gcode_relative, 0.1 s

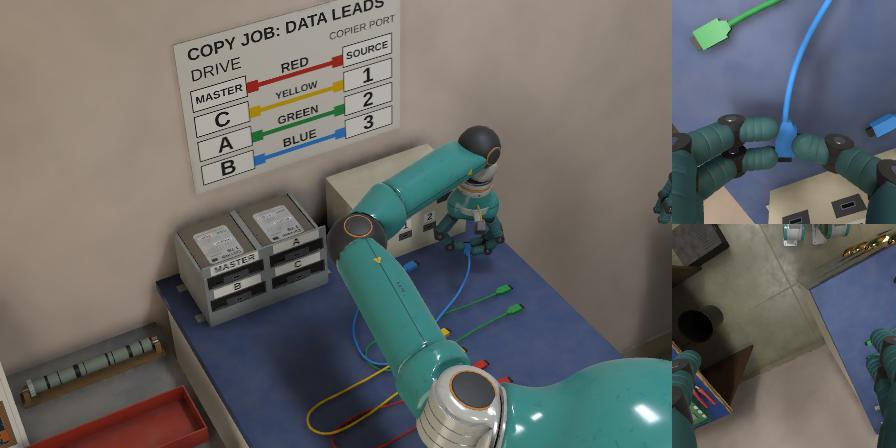R 334 -163 324, 0 0 -100, 0 100 0, 126, tips 0 -75 146, 12 74 147, -12 74 147. L 593 148 44, 4 3 -100, 2 100 3, 8, tips 0 14 129, 12 -11 130, -12 -11 130. Base. Camera -852 406 1290, 78 -1 -63, -4 -100 -4

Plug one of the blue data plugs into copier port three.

T2 G91 G1 X8.5 Y-3.4 Z-0.8 A0.3 B-0.3 C5.1 S0.0
